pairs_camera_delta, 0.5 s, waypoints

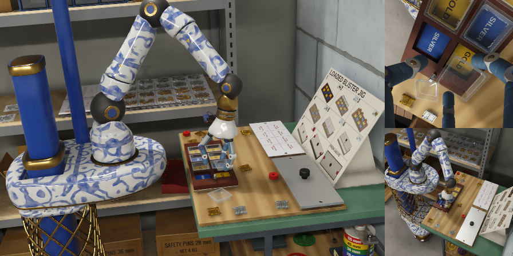R 82 105 1490, -13 92 36, 99 8 14, 65, tips 0 -39 147, 36 20 146, -36 20 147. Base. Camera 766, -6 -92 -39

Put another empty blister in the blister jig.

position x=-3 y=+12 z=+13 rotation rx=+0.2 ry=-0.4 rz=+0.1 grip=-2 thumb thumb_x=+0 thumb_y=+0 thumb_z=+0 index index_x=-1 index_y=+0 index_z=+0 middle middle_x=+2 middle_y=+0 middle_z=+0
